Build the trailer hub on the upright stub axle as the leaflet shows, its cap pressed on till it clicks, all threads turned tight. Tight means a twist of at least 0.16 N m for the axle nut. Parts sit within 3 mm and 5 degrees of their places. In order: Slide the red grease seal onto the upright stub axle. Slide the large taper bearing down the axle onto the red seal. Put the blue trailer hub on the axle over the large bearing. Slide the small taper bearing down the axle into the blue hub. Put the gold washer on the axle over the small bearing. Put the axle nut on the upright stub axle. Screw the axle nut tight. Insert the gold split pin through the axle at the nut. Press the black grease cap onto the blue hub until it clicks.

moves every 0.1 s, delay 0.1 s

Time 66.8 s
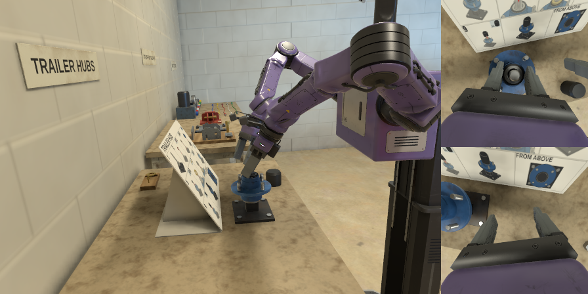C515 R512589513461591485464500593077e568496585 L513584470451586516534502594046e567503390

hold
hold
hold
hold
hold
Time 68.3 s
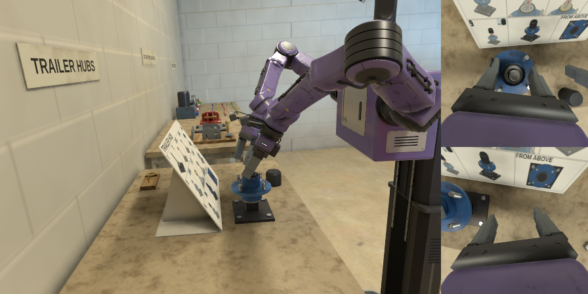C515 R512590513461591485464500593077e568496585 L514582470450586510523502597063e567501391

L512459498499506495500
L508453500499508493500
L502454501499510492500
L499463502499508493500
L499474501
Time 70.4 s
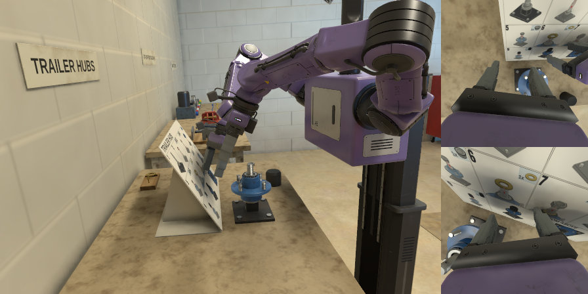C515 R486589491464591478449500586077e529496571 L499561449458591508518500598063e570496378

hold
hold
hold
hold
hold
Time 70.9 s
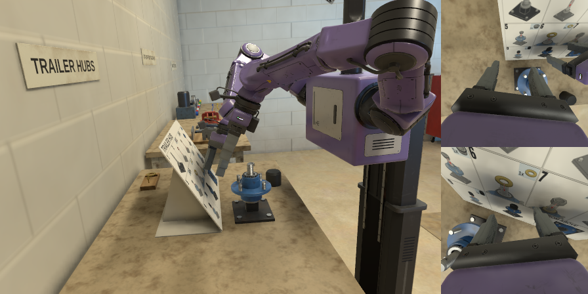C515 R486590490464591478449500586077e529496571 L498562448458591507518500598063e570496378

hold
hold
hold
hold
R500499511 L500498491500499500500
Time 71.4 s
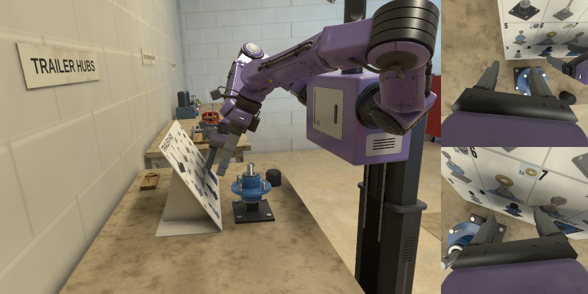C515 R486590490464591478449500586077e529496571 L498562448458591507518500598063e570496378

R498498523 L499496479500497500500
R500497543500501500500 L497493460500490500500
R505495557 L496491446500484500500
R511493567500502501500 L496489436500478500500
R515492571500503501500 L497490433500477500500
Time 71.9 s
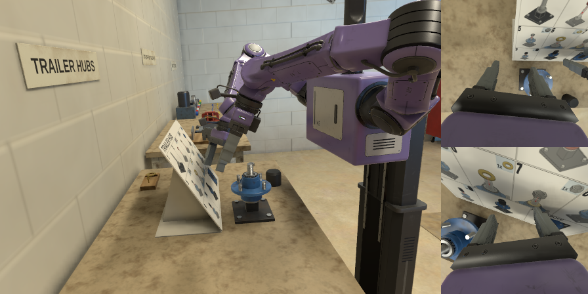C515 R486588504463591478449500586077e537496586 L497559435458591503507500600063e578499371

R517492572500504501500 L497491435500479500500
R516492572500505501500e558518562 L496494440499483500500
R515492572500505501500 L496497453499488500500
R513492571500505502500e567557561 L497500468
R510494558500504501500e558586555 L499500483
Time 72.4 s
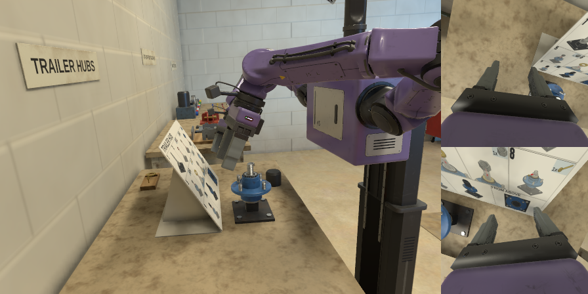C515 R492585534460589480455500589077e561506613 L496557411458591493482499598063e587505365

R507496543e544617539 L500500493
R504498532500502500500e530620518
R502499529500503500500e526601503
R500499534e528568497
R495498546500504500500e530539497
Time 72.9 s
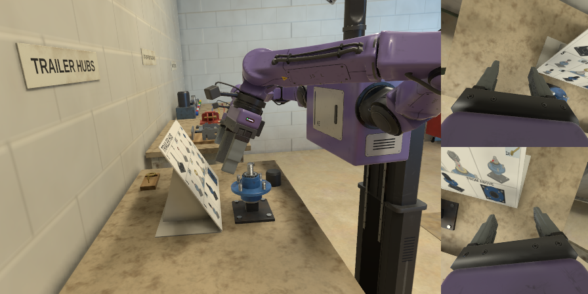C515 R495583551458588479457501590077e576549622 L496557408458591492480500598063e588505365

R487497558500505501483e527518498
R471499560500506501500
R455501552501506501500e493476505
R440504533501505501500e470447506
R432507516501505501500e453419501
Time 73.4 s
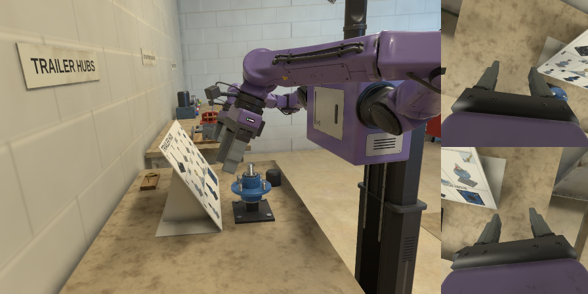C515 R485582572456588482463501593060e579548623 L496557409458590491480500598063e588505365

R429508503500506502500
R428508494500506503500
R429509485500506503500
R429511478499505503500
R430513473499504503500
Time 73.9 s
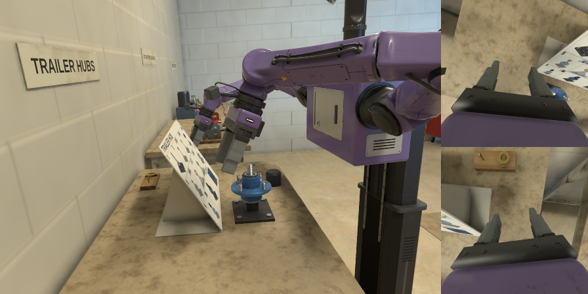C515 R456586572453587486470500596060e553516613 L496557408458590491480500598063e588505365

R431515470499504502500
R432516469
R435518468499502502500
R442520470
R452521474
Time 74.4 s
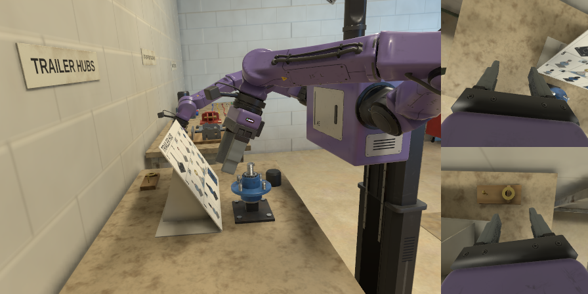C515 R429593561451586487475500597060e529519591 L496557408458590491480500598063e588505365

R466518481
R478514488
hold
hold
hold
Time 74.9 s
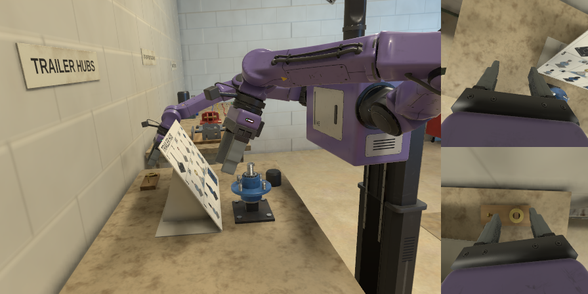C515 R417599555450586487475500597060e522526581 L496557408458590491480500598063e588505365

hold
hold
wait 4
R498507500
R496515500
R494524500
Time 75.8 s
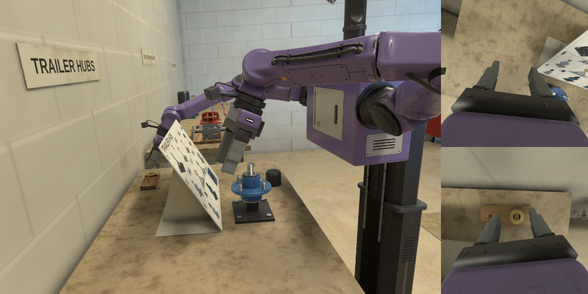C515 R416601554450586487475500597060e521528581 L496557408458590492480500598063e588505365

R492527500
R493524499
R495518499
R497509499500500500500
hold
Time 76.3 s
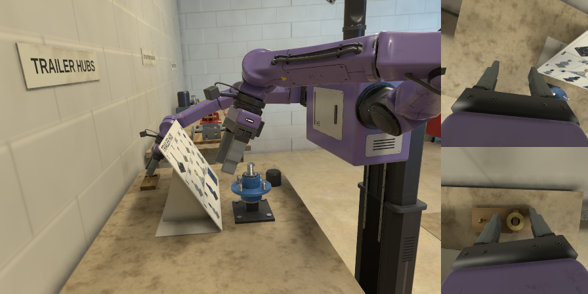C515 R414609554450586487475500597060e519535576 L496557408458590492480500598063e588505365

R500501500
hold
R501500500500500500466
hold
R500499500
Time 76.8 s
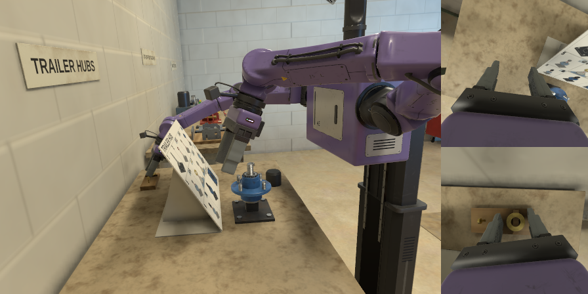C515 R414610554450586487475500597038e519535576 L496557408458590492480500598063e588505365

hold
hold
R500500500
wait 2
R503490501
R508480504
R522468511
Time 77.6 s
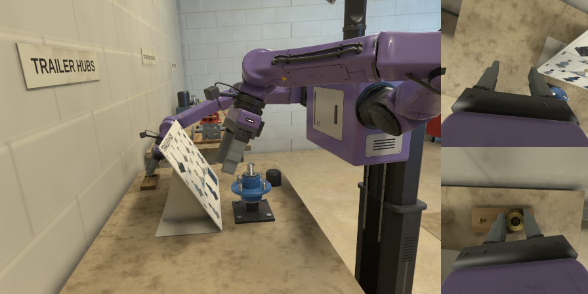C515 R415607554450586487475500597038e520533578 L496557408458591492480500598063e588505365

R537462517501499500500
R551463522500498500500
R560467523500496499500
R565472522500495499500
R567473518500494499500
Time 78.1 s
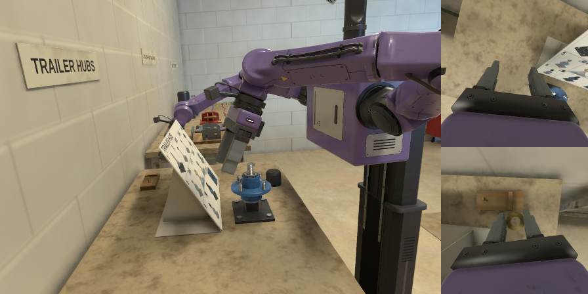C515 R434593563450585486472499596038e535518599 L496557408458591492480500598063e588505365

R567473511500493499500e557489546
R568473502500493499500e557498541
R566472491500493499500
R564473480500493499500
R560474469500493499500
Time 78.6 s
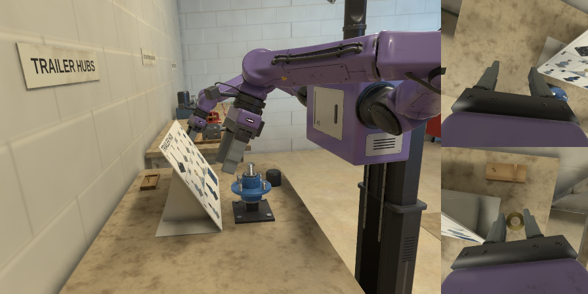C515 R461582563451585481463499593038e558517616 L496557408458591492480500598063e587505365

R555477460500493499500
R550481451500493499500
R545485445500492499500
R540491439500492499500
R536495436500492499500
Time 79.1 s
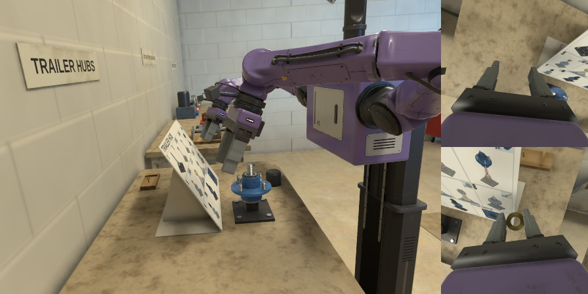C515 R481574544454585476454500589038e563517618 L496557408458590491480500598063e588505365

R532498433500493499500
R530500431500493500500
R528499430500493500500
R528499430499492500500
R528497430499492500500
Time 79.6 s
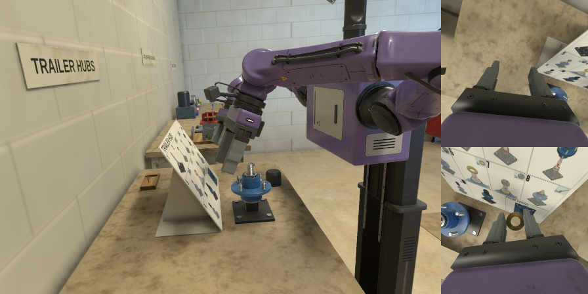C515 R493573516456586473445499584038e550502604 L496557408458590491480500598063e587505365

R528495430499493499500
R529493431499494499500
R529491431499494500500
R529492432
R529493434499497500500
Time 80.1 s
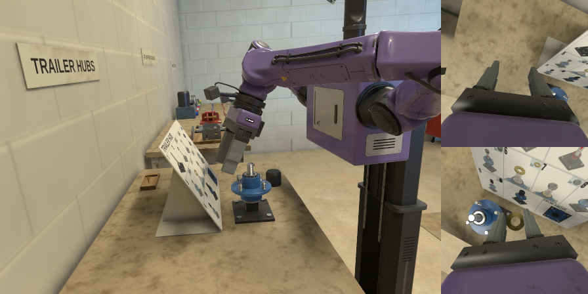C515 R504570488459586469439499579038e538491582 L496557408458590491480500598063e587505365

R527498440
R524504448
R517508462
R511509475500499500500
R505506488
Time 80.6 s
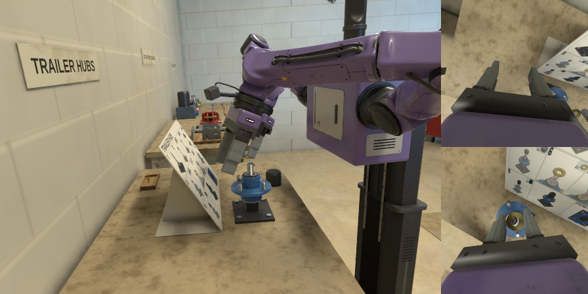C515 R513571468460586468438500578038e533488562 L496557408458590491480500598063e588505365

R503503495
hold
hold
hold
hold
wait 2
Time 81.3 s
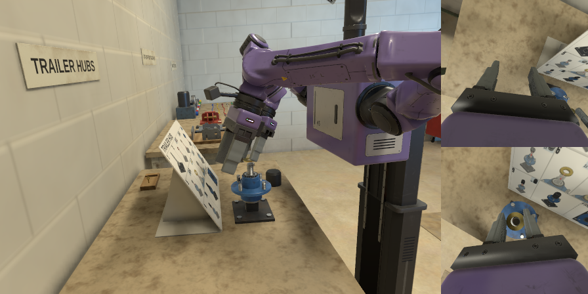C515 R514572467460586468437500578038e532489561 L496557408458590492480500598063e588505365

hold
R500501501501500501500
R500503502502500502500
R501509502
R501515501502500502500
R501521500501500501500
R500524500
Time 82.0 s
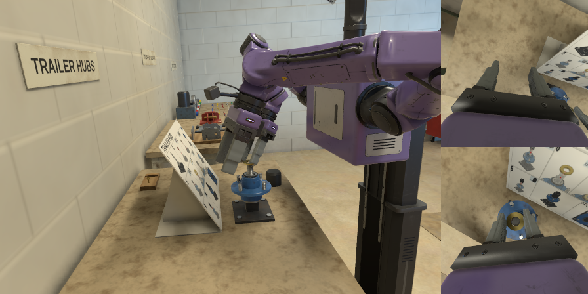C515 R514576468458586470437496578038e532489558 L496557408458590492480500598063e588505365

R500523500
R500520500
hold
R500506500
hold
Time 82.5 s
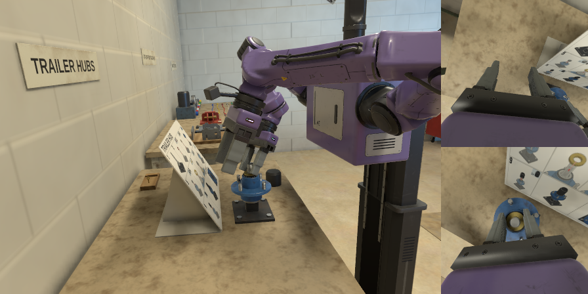C515 R514583467458585470437496578038e530492555 L496557408458590491480500598063e588505365

R500502501
hold
hold
R500502501500500500518
hold
hold
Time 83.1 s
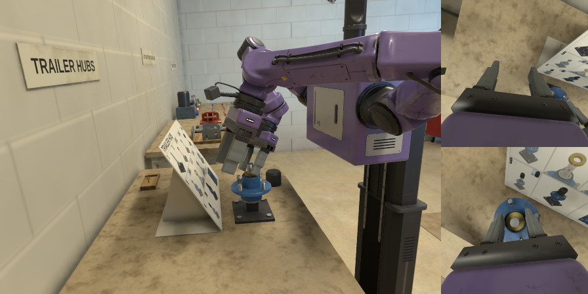C515 R514584468458585469437497578056e529492555 L496557408458590491480500598063e588505365

hold
hold
hold
hold
R504491503
R508480507
